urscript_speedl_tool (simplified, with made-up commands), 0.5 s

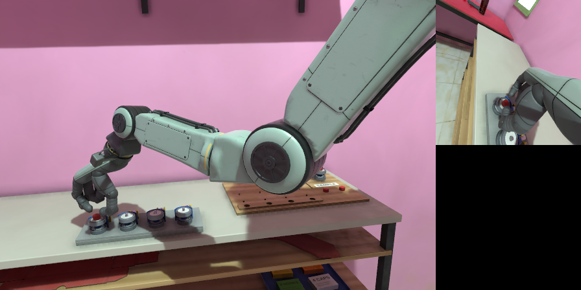R -305 318 656, -2 100 1, -90 -2 44, 15, tips 22 32 129, 23 80 131, 8 52 89, -13 48 80. Base. Camera 378, -1 23 97, 100 4 0

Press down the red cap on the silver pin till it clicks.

speedl(in_tool([0.000, -0.001, 0.023, -0.02, 0.01, 0.00]), a=5)
rq_move(224)
set_thumb([0.000, 0.000, 0.000])
set_index([0.000, 0.000, 0.000])
set_middle([0.000, 0.000, 0.000])
set_ring([0.000, 0.000, 0.000])
set_base([0.000, 0.000, 0.000])
